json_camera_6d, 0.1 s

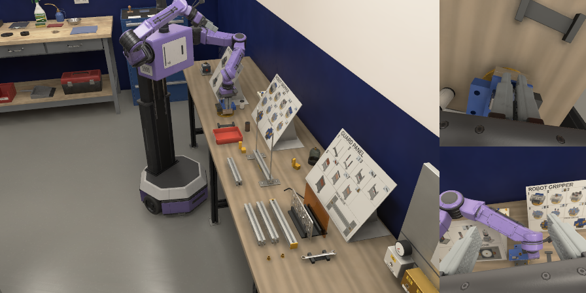R -39 -655 2077, 80 35 50, 28 52 -81, 94. L 50 -246 2323, 1 84 54, -95 18 -25, 9. Base. Camera 1138, -2 -84 -54
{"right": {"position": [-0.039, -0.655, 2.077], "rotation": [0.538, -0.781, -0.317, 0.279, 0.520, -0.807], "gripper": 0.094}, "left": {"position": [0.050, -0.246, 2.323], "rotation": [0.305, 0.515, -0.801, -0.952, 0.175, -0.250], "gripper": 0.009}, "base": [0.000, 0.000, 0.000]}

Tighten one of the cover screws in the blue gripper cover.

{"right": {"position": [-0.039, -0.655, 2.077], "rotation": [0.537, -0.781, -0.317, 0.279, 0.520, -0.807], "gripper": 0.094}, "left": {"position": [0.044, -0.246, 2.323], "rotation": [-0.327, 0.520, -0.789, -0.945, -0.168, 0.281], "gripper": 0.000}, "base": [0.000, 0.000, 0.000]}
